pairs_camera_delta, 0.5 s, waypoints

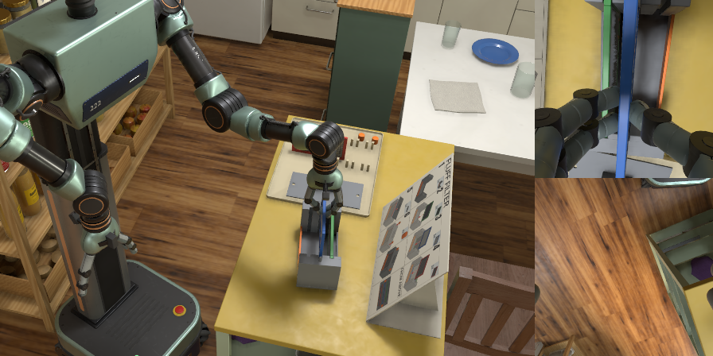R -354 197 1425, -4 71 70, 55 -57 61, 126, tips 0 -75 146, 12 74 147, -12 74 147. L 150 84 1701, 5 75 66, -100 -2 9, 2, tips 0 10 145, 12 -9 146, -12 -9 147. Base. Camera 2288, 4 -72 -70

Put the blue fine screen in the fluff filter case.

R: position x=+0 y=+1 z=+0 | L: position x=-3 y=+51 z=+43 rotation rx=+2.3 ry=+0.3 rz=-0.2 grip=-2 thumb thumb_x=+0 thumb_y=-22 thumb_z=-12 index index_x=+0 index_y=+18 index_z=-9 middle middle_x=+0 middle_y=+18 middle_z=-9 | base forward=+0 left=+0 turn_left=+0.0
